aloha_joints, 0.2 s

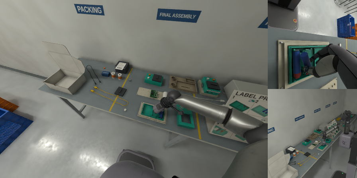R joints 94 44 70 108 -82 -56 -71, 443 -61 42, 37 -17 -91, -53 77 -36, 5, tips 12 27 105, 13 53 105, 5 37 62, -8 34 55. Torso joints 753. Base. Camera 125 21 621, 61 19 -77, 30 -95 0
[1.633, 0.770, 1.222, 1.885, -1.428, -0.983, -1.241, 0.07, 0.012, 0.027, 0.105, 0.013, 0.053, 0.105, 0.005, 0.037, 0.062, -0.008, 0.034, 0.055, 0.753, 0.000, 0.000, 0.000]

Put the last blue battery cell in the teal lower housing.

[1.641, 0.842, 1.229, 1.984, -1.555, -0.886, -1.033, 0.00, 0.014, 0.044, 0.098, 0.016, 0.037, 0.099, 0.005, 0.036, 0.059, -0.008, 0.034, 0.052, 0.755, 0.000, 0.000, 0.000]
